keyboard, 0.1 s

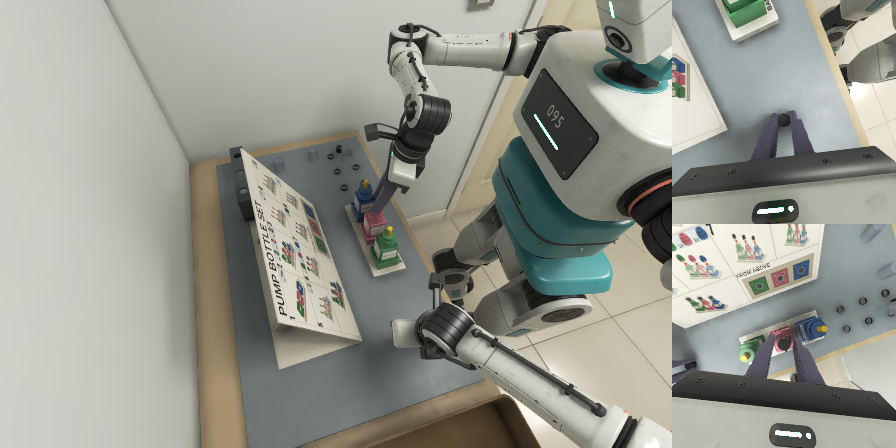R 93 591 498, -25 97 5, 19 0 98, 35. L 160 726 221, 0 97 26, 100 0 3, 21. Base. Camera 754, -1 81 59, 100 1 0

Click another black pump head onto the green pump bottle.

R> r10 w1 L> r11 w1 e1 x11
